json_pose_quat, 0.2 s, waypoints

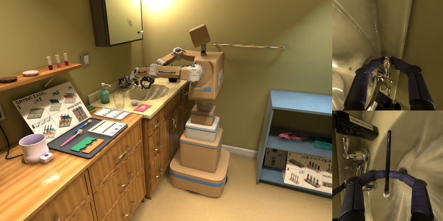R 620 -66 10, 71 2 -70, -68 -26 -69, 3, tips 0 -10 130, 0 10 130. L 758 95 59, 82 -26 -50, 52 0 85, 8, tips 0 12 146, 0 -12 147. Base. Camera -332 1688 640, 34 -85 -41, -93 -37 -1
{"right": {"position": [0.620, -0.066, 0.010], "rotation": [0.243, -0.734, 0.559, -0.299], "gripper": 0.003, "thumb": [0.000, -0.010, 0.130], "index": [0.000, 0.010, 0.130]}, "left": {"position": [0.758, 0.095, 0.059], "rotation": [0.427, 0.656, 0.566, 0.260], "gripper": 0.008, "thumb": [0.000, 0.012, 0.146], "index": [0.000, -0.012, 0.147]}, "base": [0.000, 0.000, 0.000]}

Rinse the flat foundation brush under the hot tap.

{"right": {"position": [0.640, -0.063, 0.000], "rotation": [0.244, -0.734, 0.558, -0.299], "gripper": 0.000, "thumb": [0.000, -0.003, 0.125], "index": [0.000, -0.003, 0.122]}, "left": {"position": [0.754, 0.096, 0.059], "rotation": [0.434, 0.640, 0.583, 0.249], "gripper": 0.000, "thumb": [0.000, 0.004, 0.145], "index": [0.000, -0.002, 0.145]}, "base": [0.000, 0.000, -0.001]}
